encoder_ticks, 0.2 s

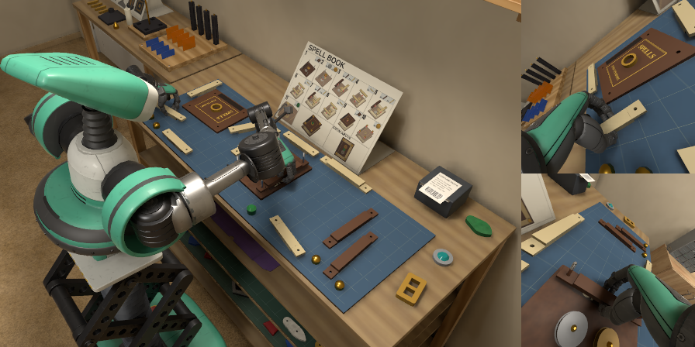R joints 101 5 -115 65 86 -101 150, 544 -76 36, 1 2 -100, -2 -100 -2, 20, tips 14 29 124, 24 63 125, 6 64 125, -10 41 57, -22 41 52. L joints -12 57 22 110 49 -65 18, 452 468 25, 0 1 -100, -98 -18 0, 23, tips 14 -27 124, 23 -65 126, 7 -66 125, -10 -41 59, -21 -41 53. Torso joints 258. Base. Camera -193 -859 1081, 46 56 -70, 77 -63 0
3195,2105,743,2793,3028,900,3754,20,14,29,124,24,63,125,6,64,125,-10,41,57,-22,41,52,1912,2693,2293,3305,2607,1308,2249,23,14,-27,124,23,-65,126,7,-66,125,-10,-41,59,-21,-41,53,258,0,0,2048

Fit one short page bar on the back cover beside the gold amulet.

3188,2101,741,2784,3025,905,3752,4,16,39,122,23,59,124,6,60,124,-10,42,56,-21,42,51,1913,2693,2291,3304,2607,1308,2249,8,16,-31,123,23,-63,125,7,-64,124,-11,-42,59,-21,-41,53,258,0,0,2048
